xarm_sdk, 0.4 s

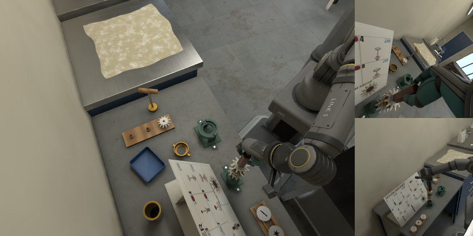R 486 -23 263, 0 0 -100, -13 -99 0, 12, tips 13 22 105, 13 57 105, 5 36 62. Camera 741 7 888, -29 -37 -88, -72 70 -5
arm.set_servo_cartesian([486.3, -23.3, 262.6, -179.9, 0.0, -7.7])
arm.set_gripper_position(128)
arm.move_thumb(13.3, 21.9, 104.5)
arm.move_index(12.9, 57.2, 105.2)
arm.move_middle(5.3, 36.2, 62.0)

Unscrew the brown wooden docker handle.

arm.set_servo_cartesian([484.9, -23.2, 263.6, -179.8, 0.1, 49.6])
arm.set_gripper_position(0)
arm.move_thumb(13.6, 36.4, 100.4)
arm.move_index(14.6, 43.7, 101.1)
arm.move_middle(5.3, 36.3, 58.2)
